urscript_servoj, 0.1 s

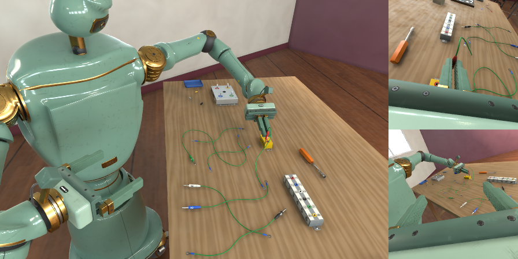R joints 54 30 -13 101 -89 99 -74, 493 -120 260, -15 99 -7, 99 15 -7, 110. L joints 67 100 -82 102 -7 36 -116, 494 458 78, 73 -55 -41, -59 -80 1, 7. Torso joints 213. Camera 891 -285 625, -60 58 -55, 69 72 0
servoj([0.9443, 0.5305, -0.2212, 1.7692, -1.5484, 1.7312, -1.2845]) # right
rq_move(0) # right
servoj([1.1655, 1.7381, -1.4367, 1.7765, -0.1296, 0.6233, -2.0228]) # left
rq_move(239) # left
set_torso([0.213])

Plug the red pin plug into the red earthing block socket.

servoj([1.1765, 1.7454, -1.4641, 1.7315, -0.1056, 0.6825, -2.0976]) # left
rq_move(255) # left
